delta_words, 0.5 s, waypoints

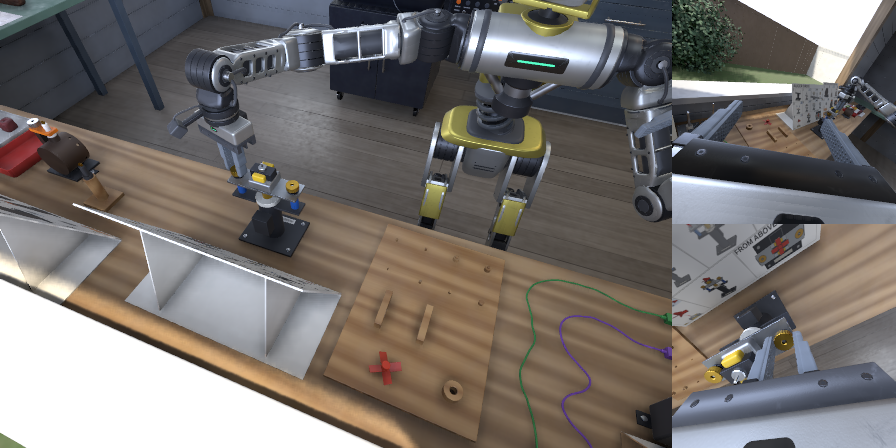R -210 523 588, 0 100 0, -79 0 62, 26. L 499 352 418, -91 7 -41, -41 -10 91, 110. Base. Camera 716, 0 77 64, 100 0 0

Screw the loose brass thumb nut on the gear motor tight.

R up 1 cw 63 close 10 L right 0 B500500500
